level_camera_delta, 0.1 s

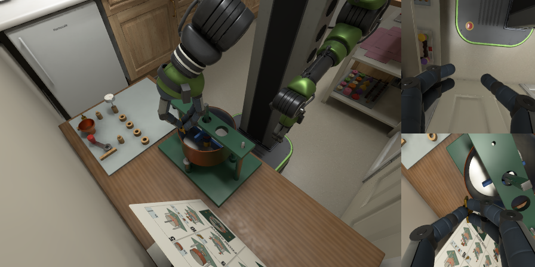R -58 382 323, -8 100 -2, 95 8 29, 0, tips 0 -9 145, 12 7 146, -12 7 146. L 295 702 517, 0 100 0, 72 0 69, 36, tips 0 27 146, 12 -26 147, -12 -26 147. Base. Camera 1429, -3 80 60, 100 4 0

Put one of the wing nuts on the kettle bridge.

R565500482499494502500t500514493i500489495m500491496 L500500500500500500501t500501500i500500500m500500500 B500500500
